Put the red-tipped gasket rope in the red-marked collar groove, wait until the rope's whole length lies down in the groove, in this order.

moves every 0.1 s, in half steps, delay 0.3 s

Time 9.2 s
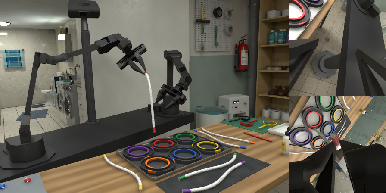C510 R497521493554577465583445505008 L515562522430559461436472572066

hold
hold
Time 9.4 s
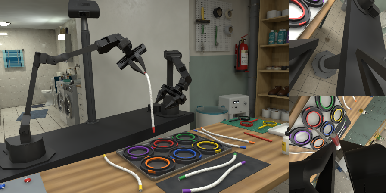C510 R497521493554577465583445505008 L515562522430559461436472572066

hold
hold
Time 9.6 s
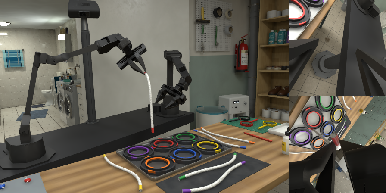C510 R497521493554577465583445505008 L515562522430559461436472572066

hold
hold
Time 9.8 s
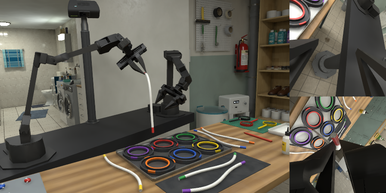C510 R497521493554577465583445505008 L515562522430559461436472572066

hold
hold
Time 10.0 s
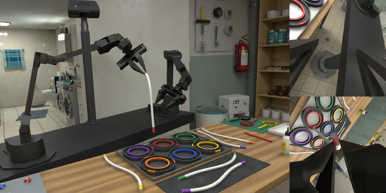C510 R497521493554577465583445505008 L515562522430559461436472572066

hold
hold
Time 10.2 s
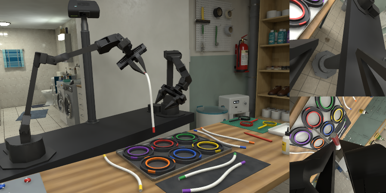C510 R497521493554577466583444505008 L515562522430559461436472572066

hold
hold
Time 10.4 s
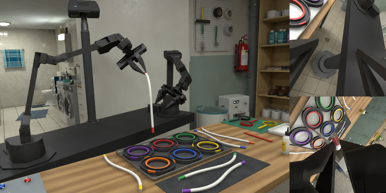C510 R497521493554577466583444505008 L515562522430559461436472572066

hold
hold
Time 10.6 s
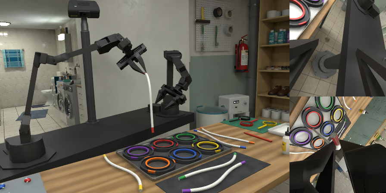C510 R497521493554577466583444505008 L515562522430559461436472572066

hold
hold
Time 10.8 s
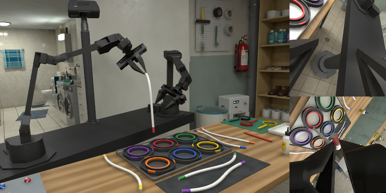C510 R497521493554577466583444505008 L515562522430559461436472572066

hold
hold
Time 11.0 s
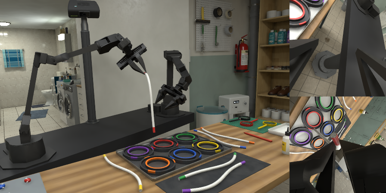C510 R497521493554577466583444505008 L515562522430559461436472572066

hold
hold
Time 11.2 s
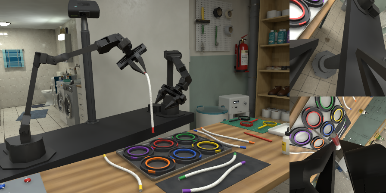C510 R497521493554577466583444505008 L515562522430559461436472572066

hold
hold
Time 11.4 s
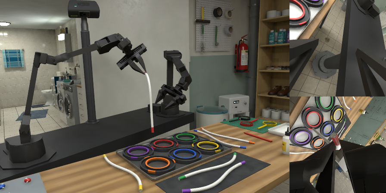C510 R497521493554577466583444505008 L515562522430559461436472572066

hold
hold
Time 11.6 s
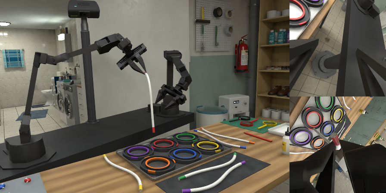C510 R497521493554577466583444505008 L515562522430559461436472572066

hold
hold
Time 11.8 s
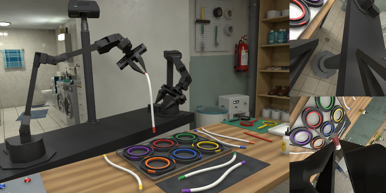C510 R497521493554577466583444505008 L515562522430559461436472572066

R499480502
R493490500502500492500
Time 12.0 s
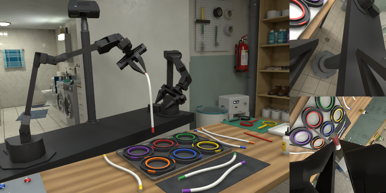C510 R497521493554577466583444505008 L515562522430559461436472572066

R488502500
R484516500502500492500
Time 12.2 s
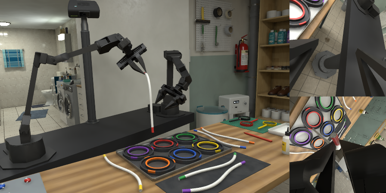C510 R497521493554577466583444505008 L515562522430559461436472572066

R483512502
R485508503
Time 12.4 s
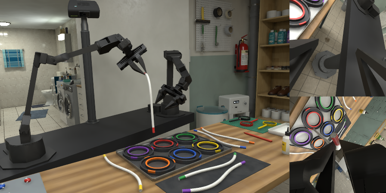C510 R498522493554577465583444505008 L515562522430559461436472572066

R486502504
R489496503
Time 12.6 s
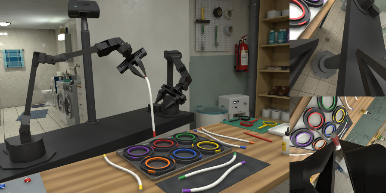C510 R497527493553577465583444504008 L515562522430559461436472572066

R490492501502500492500
R493492500
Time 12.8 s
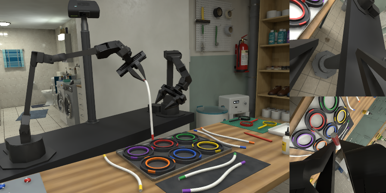C510 R496530493553577465583445504008 L515562522430559461436472572066

R495492501
R495492501
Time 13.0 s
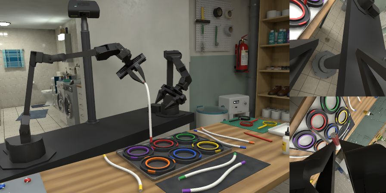C510 R496532493553577465583445504008 L515562522430559461436472572066

R495490501
hold
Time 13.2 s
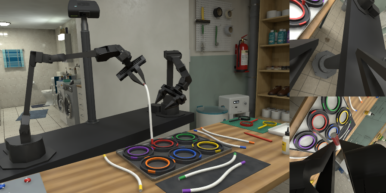C510 R496535493553577465583445504008 L515562522430559461436472572066

R495476501
hold
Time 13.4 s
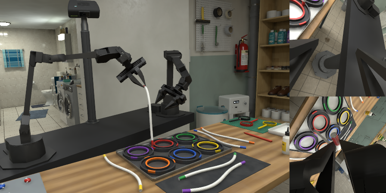C510 R496537493553577465583445504008 L515562522430559461436472572066

hold
R498476483505496491500 L498468492481506489500
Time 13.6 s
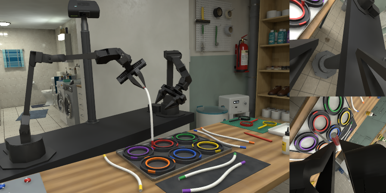C510 R496538493553577465583445504008 L515562522430559461436472572066

R502486464507490492500 L497456489470512476500
R508498442508484493500 L499454486460518465500
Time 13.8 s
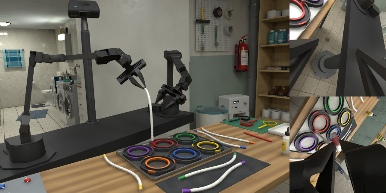C510 R496538493553577465583445504008 L515562522430559461436472572066

R511506425509480496500 L499452486458522462500
R513514422508472498500 L505460484459522460500
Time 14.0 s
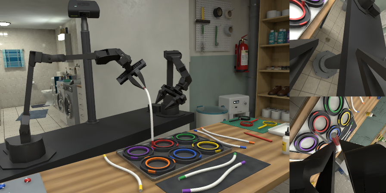C510 R496538493554577466583444505008 L515563522431560460437475573066

R512522426503464502500 L508464482461520459500
R516534436497454505500 L509466480463520460500
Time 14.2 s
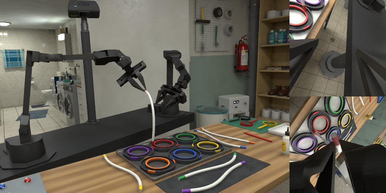C510 R497541488555578472583445510008 L515561521435564458440491579066

R518544446492448509500 L510466478463522460500
R519540460490446510500 L511466476465522461500
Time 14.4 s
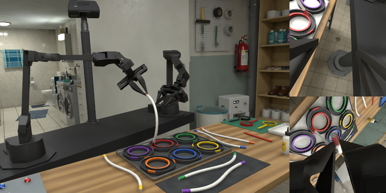C510 R498545482556580478583447518008 L516561520440567456444504583066

R519538472487444511500 L513468473466522459496
R518534485482444511500 L514474471467520460500
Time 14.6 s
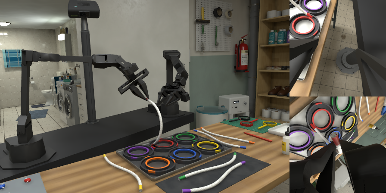C510 R500550477555582484581451532008 L517561519445570455450516585066

R518528492479444509500 L515480470469522461494
R521522500476446505500 L515486467471522462500
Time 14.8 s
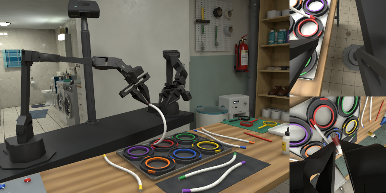C510 R501554474554584489577456547008 L519562518449572453458527587066

R522518506475446504500 L516490465474522462500
R521512512473444503500 L515494462475522463500
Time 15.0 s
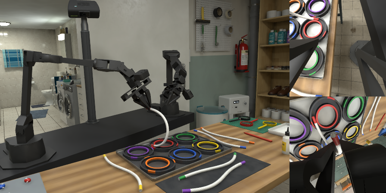C510 R502558474552585493570463561008 L520562516455574451466537586066

R518510517475444504500 L516492461475522463494
R516508521475442504500 L514492460475522463500
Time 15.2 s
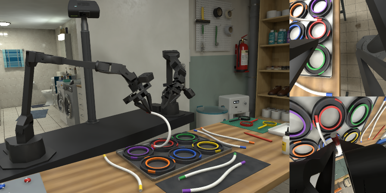C510 R502560474550586495562468571008 L521562514458575449473543586062

R514508524475442504500 L515492458475522463496
R513508526475442504500 L513492457477522464500
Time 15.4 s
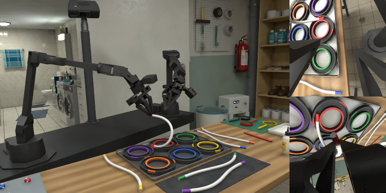C510 R503564475548587496547477585008 L523564512464577447486551585054

R510506527475442504500 L512494456477524464497
R510504527476440502500 L510494455480524463500
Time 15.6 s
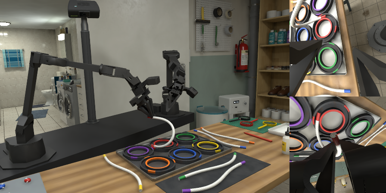C510 R504566476546589498533485593008 L525565509468577445496557582050

R508502526476440502500 L508496454480524463500
R505504524478440501500 L506498453481524466500
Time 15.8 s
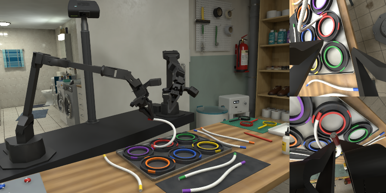C510 R504568478544590498518493598008 L526566507472578444507560580047

R500508523478440501500 L506498453481524466497
R496510519478440501500 L506500453481524466500
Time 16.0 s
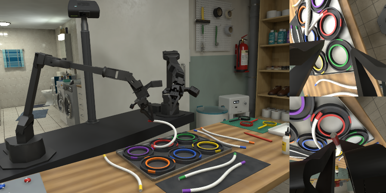C510 R504570479542591499501500600008 L527568504477578442518562577047

R492516514481440501500 L504500454482524467500
R491520508481440501500 L501502454482526467500
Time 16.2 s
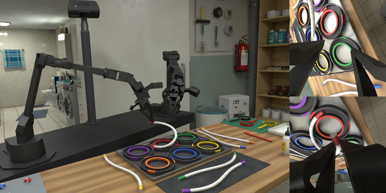C510 R504572480541591501483507598008 L528569501480578441528562573044

R492520502484440500500 L498500455484526468500
R493520496486442496500 L497502457484526468500
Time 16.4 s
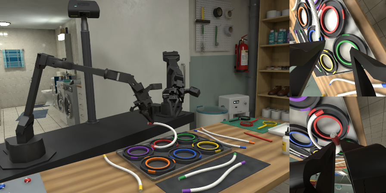C510 R503574481539592502467512593008 L529571498483578440538561569044

R496524491487444495500 L497500457483524469500
R500532484491448492500 L494500458485524470500
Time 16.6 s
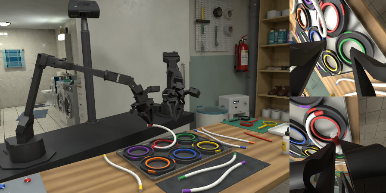C510 R502576482538592504454516587008 L529573496485578439546560565044

R504538481493454492500 L493500459485524470500
R508538482499464490500 L492498461485522473500
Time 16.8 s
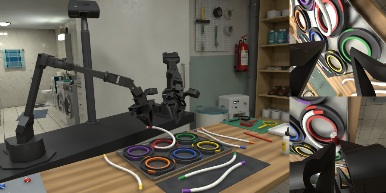C510 R501579482537593507436520574008 L530576493488577438558556559044

R511534481501472491500 L493494464486520476500
R511522485 L492488470488516484500
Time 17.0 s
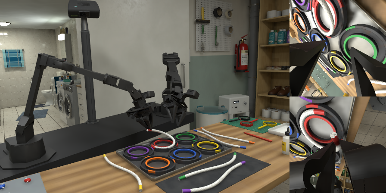C510 R501582481537592510426523563008 L530578491491577437565553554044

hold
hold
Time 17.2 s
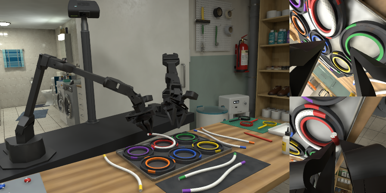C510 R501586480538592514421525556008 L530580489492576436572549550044

R505492496500500496500
hold
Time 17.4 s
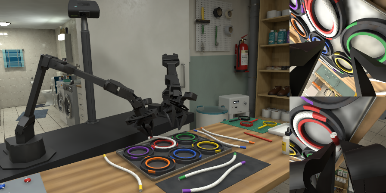C510 R502588479538591515419525553008 L530581488493576435575547547044

hold
R512482495513500501500
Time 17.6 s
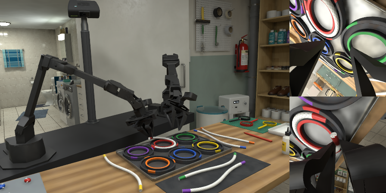C510 R502588479538591515419525553008 L530581488493576435575547546044

R518474497528498504500 L494474487491500499490
R525470493540498511500 L488480484
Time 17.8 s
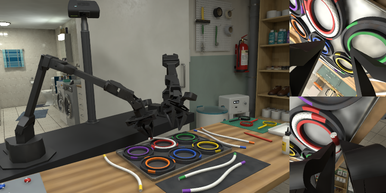C510 R502588479538591515419525553008 L530581488493576435575547546044

R527468493548498514500 L483488481490500501485
R524472495550498517500 L474498481490502501500
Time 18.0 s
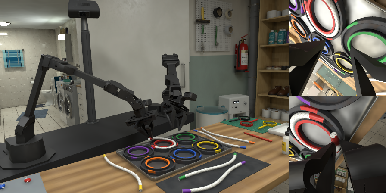C510 R502589480536591518418522553008 L530581488493576435575547546044

R520476498550498522500 L469500478488504500488
R517476498546498524500 L467502477489504498500
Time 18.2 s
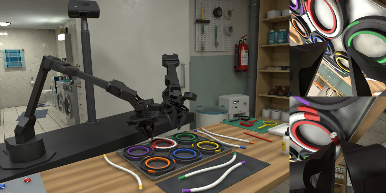C510 R503588480532590528417513554008 L530581487493575434575547546021

R515478497540500523500 L467504477489504498495
R514478496529500517500 L469506478489504498500
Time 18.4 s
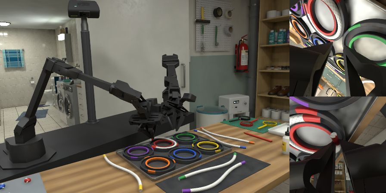C510 R504587479526588540416500554008 L528582486493574434575548545007

R514478496519502511510 L473502475
R515478497512502507509 L478498478
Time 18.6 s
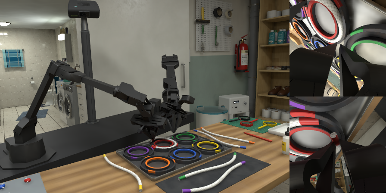C510 R504587480519584551416486553008 L526584485493574433576548544000

R516480496509500505513 L482494478
R518480492508500507500
